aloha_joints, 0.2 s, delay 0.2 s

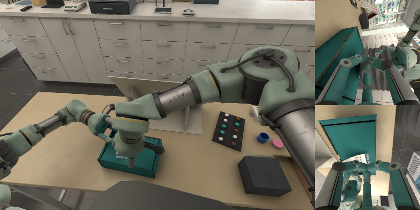R joints 97 -10 -106 108 -121 75 133, 327 176 125, 9 20 -97, -84 54 3, 0, tips 0 -8 132, 6 4 133, -7 3 133. L joints 30 54 -44 81 -68 102 -112, 391 225 116, -22 -97 -13, 33 -20 92, 0, tips 0 4 146, 7 -4 145, -5 -4 146. Torso joints 434. Base. Camera 104 22 621, 68 16 -72, 23 -97 0
[0.525, 0.950, -0.769, 1.419, -1.184, 1.786, -1.954, 0.00, 0.000, 0.004, 0.146, 0.007, -0.004, 0.145, -0.005, -0.004, 0.146, 1.695, -0.175, -1.849, 1.885, -2.109, 1.311, 2.321, 0.00, 0.000, -0.008, 0.132, 0.006, 0.004, 0.133, -0.007, 0.003, 0.133, 0.434, 0.000, 0.000, 0.000]

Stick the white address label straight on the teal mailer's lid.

[0.525, 0.950, -0.769, 1.419, -1.184, 1.787, -1.954, 0.20, 0.000, -0.019, 0.130, -0.019, 0.011, 0.124, 0.023, 0.014, 0.121, 1.695, -0.152, -1.846, 1.791, -1.987, 1.444, 2.407, 0.00, 0.000, -0.006, 0.131, 0.003, 0.002, 0.130, -0.004, 0.000, 0.131, 0.434, 0.000, 0.000, 0.000]
